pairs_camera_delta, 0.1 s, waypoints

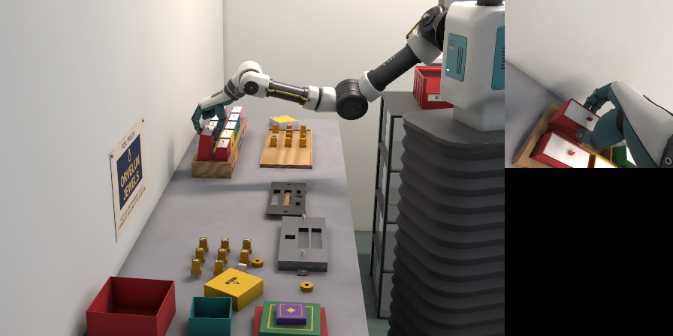R -139 -116 2099, -14 90 40, -99 -17 2, 31, tips 15 24 124, 24 70 125, 6 70 125, -10 43 56, -22 42 51. Base. Camera 738, 0 -94 -34

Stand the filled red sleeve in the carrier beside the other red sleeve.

position x=-11 y=+12 z=+10 rotation rx=-3.7 ry=+2.3 rz=-6.5 grip=-15 thumb thumb_x=+1 thumb_y=+13 thumb_z=-3 index index_x=-1 index_y=-7 index_z=-1 middle middle_x=+0 middle_y=-5 middle_z=-2 ring ring_x=+0 ring_y=-1 ring_z=+0 little little_x=+0 little_y=+0 little_z=+0 | base forward=+0 left=+0 turn_left=+0.0
